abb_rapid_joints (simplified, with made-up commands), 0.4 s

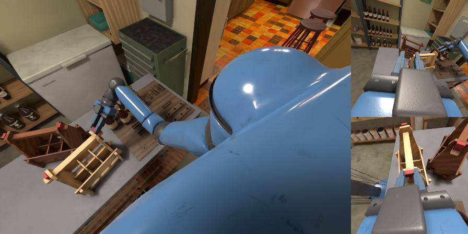R joints -1 30 78 60 -106 -80, 573 -24 275, -13 83 -54, 99 16 2, 24. L joints 96 -6 143 100 -109 -40, 264 403 445, 96 -24 -12, -24 -97 5, 26. Torso joints 826. Base. Camera 70 -50 879, 38 -39 -84, -72 -69 0
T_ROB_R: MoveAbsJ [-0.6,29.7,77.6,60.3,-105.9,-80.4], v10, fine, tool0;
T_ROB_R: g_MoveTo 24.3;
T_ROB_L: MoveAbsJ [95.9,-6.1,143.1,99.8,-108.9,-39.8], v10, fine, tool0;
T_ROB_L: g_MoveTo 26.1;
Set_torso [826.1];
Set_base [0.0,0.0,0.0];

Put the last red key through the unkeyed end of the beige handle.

T_ROB_R: MoveAbsJ [-1.6,29.4,80.7,59.0,-107.4,-77.0], v40, fine, tool0;
T_ROB_R: g_MoveTo 0.0;
T_ROB_L: MoveAbsJ [96.2,-5.8,143.2,100.2,-109.0,-39.3], v20, fine, tool0;
Set_base [0.2,0.1,0.0];
